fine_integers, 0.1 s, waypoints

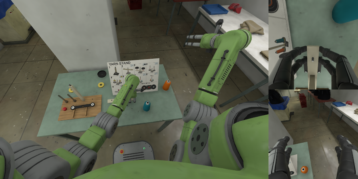R 622 -471 469, 83 -18 -53, -21 -98 0, 126, tips 18 -74 147, 18 74 147, -18 74 147, -18 -74 147. L 500 -37 56, 0 4 -100, -100 0 0, 27, tips 18 20 146, 18 -22 146, -18 -22 146, -18 21 146. Base. Camera 102 -11 836, 53 -6 -85, -12 -99 0
62160,-47139,46868,26468,-2790,14671,12610,1842,-7394,14663,1842,7375,14669,-1842,7379,14668,-1842,-7383,14666,50014,-3652,5579,-21954,22051,366,2667,1847,2029,14631,1842,-2237,14633,-1842,-2236,14621,-1842,2071,14589,0,0,0

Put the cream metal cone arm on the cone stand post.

62181,-47049,46910,26451,-2795,14759,12610,1842,-7381,14668,1842,7362,14675,-1842,7362,14675,-1842,-7362,14674,50014,-3652,5179,-21910,21999,392,1139,1847,1479,14481,1842,-1388,14383,-1842,-1434,14371,-1842,1423,14389,24,11,-7
